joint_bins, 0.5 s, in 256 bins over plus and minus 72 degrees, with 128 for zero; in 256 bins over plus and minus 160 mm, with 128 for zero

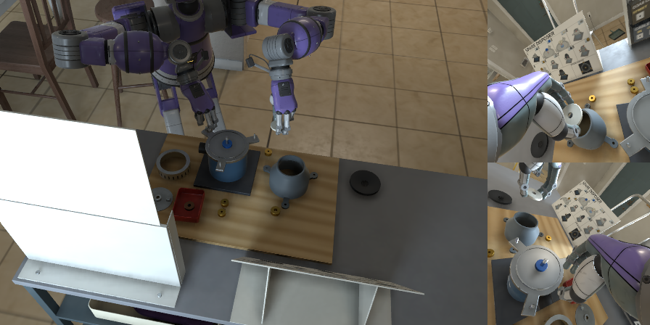R joints 147 44 -106 128 72 -71 79, 469 -79 222, 4 0 -100, 98 17 3, 34, tips 15 22 124, 24 71 125, 6 71 125, -10 40 65. L joints 126 41 -82 100 71 -79 51, 579 110 246, 1 0 -100, -99 17 -1, 39, tips 15 -21 124, 24 -74 125, 6 -74 125, -10 -43 56. Torso joints 423. Base. Camera 1389 -337 1148, -60 25 -76, 38 93 1

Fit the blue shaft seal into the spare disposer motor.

134 162 138 144 144 118 106 89 128 128 128 128 128 128 128 128 128 128 128 128 129 109 124 141 121 119 159 63 128 128 128 128 128 128 128 128 128 128 128 128 128 128 128 128
